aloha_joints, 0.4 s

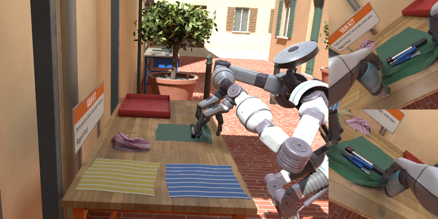R joints 138 38 -98 130 -123 85 -86, 646 -15 886, 4 0 -100, 100 1 4, 0, tips 22 53 151, 31 69 154, 6 66 152. L joints 92 59 -44 135 52 -96 59, 642 224 902, 3 1 -100, -100 -1 -4, 70, tips 21 -14 153, 30 -104 154, 6 -105 155. Torso joints 271. Base. Camera 881 1900 1459, 0 -97 -26, -100 -2 4
[1.609, 1.021, -0.761, 2.353, 0.906, -1.684, 1.037, 0.59, 0.021, -0.014, 0.153, 0.030, -0.104, 0.154, 0.006, -0.105, 0.155, 2.407, 0.657, -1.715, 2.262, -2.149, 1.489, -1.495, 0.00, 0.022, 0.053, 0.151, 0.031, 0.069, 0.154, 0.006, 0.066, 0.152, 0.271, 0.000, 0.000, 0.000]

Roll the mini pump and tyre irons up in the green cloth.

[1.591, 1.025, -0.782, 2.342, 0.877, -1.653, 1.036, 0.42, 0.021, -0.024, 0.153, 0.030, -0.096, 0.154, 0.006, -0.094, 0.155, 2.407, 0.657, -1.715, 2.262, -2.149, 1.489, -1.495, 0.00, 0.024, 0.070, 0.143, 0.029, 0.055, 0.148, 0.007, 0.062, 0.151, 0.271, 0.000, 0.000, 0.000]
